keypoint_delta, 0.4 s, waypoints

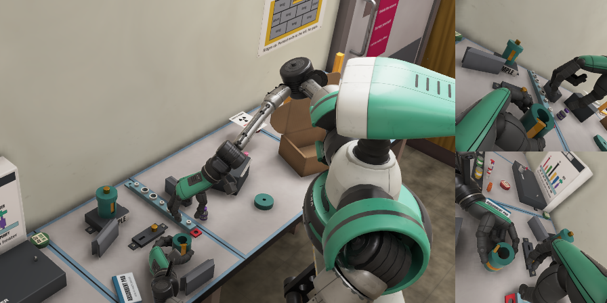R -3 1120 1239, 0 100 4, -98 1 -20, 34, tips 15 22 124, 24 71 125, 6 71 125, -10 41 66, -21 40 59. L -17 1181 1174, 56 30 77, 81 0 -59, 47, tips 16 -15 125, 24 -76 125, 6 -77 125, -10 -43 56, -22 -42 51. Base. Camera 1220, 6 58 81, 100 -9 0

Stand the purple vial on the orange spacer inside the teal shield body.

R545523602498501508503500470t500501500i500500500m500500500r500500500l500500500 L500500500488499509511499491t500488498i499506499m500505499r500501500l501501500 B500500500
